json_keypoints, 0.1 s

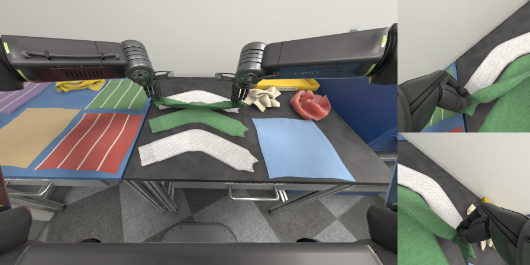R 560 -138 877, 0 0 -100, 98 -22 0, 0, tips 12 33 105, 18 42 105, 4 42 105, -10 39 103, -23 40 92. L 574 159 877, 0 0 -100, -99 -16 0, 0, tips 14 -31 105, 18 -43 106, 4 -42 105, -10 -39 103, -23 -39 92. Base. Head 0 50. Camera 131 0 1193, 64 0 -77, 0 -100 0
{"right": {"points": [559.6, -138.4, 997.2, 550.2, -135.9, 877.2, 569.7, -140.2, 877.2], "thumb": [11.8, 33.1, 104.8], "index": [18.2, 41.9, 105.4], "middle": [3.7, 42.4, 105.4], "ring": [-10.5, 38.6, 102.6], "little": [-23.3, 40.2, 91.9]}, "left": {"points": [573.7, 158.7, 997.3, 564.4, 156.9, 877.3, 584.1, 160.1, 877.4], "thumb": [13.8, -31.2, 104.9], "index": [18.4, -42.7, 105.7], "middle": [4.2, -41.9, 105.1], "ring": [-10.4, -38.7, 102.5], "little": [-22.8, -39.4, 91.9]}, "base": [0.0, 0.0, 0.000], "head": [-0.001, 0.874]}

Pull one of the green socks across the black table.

{"right": {"points": [540.9, -138.3, 985.6, 531.1, -135.8, 865.6, 550.6, -140.1, 865.6], "thumb": [19.0, 73.9, 77.4], "index": [14.8, 18.5, 92.3], "middle": [4.2, 31.2, 98.9], "little": [-23.2, 40.2, 91.9]}, "left": {"points": [555.2, 159.0, 984.6, 545.3, 156.9, 864.7, 565.0, 160.2, 864.6], "thumb": [19.3, -72.1, 78.4], "index": [14.1, -17.8, 91.0], "middle": [4.2, -30.8, 98.3], "ring": [-10.4, -38.6, 102.5]}, "base": [0.0, 0.2, 0.000], "head": [0.001, 0.874]}
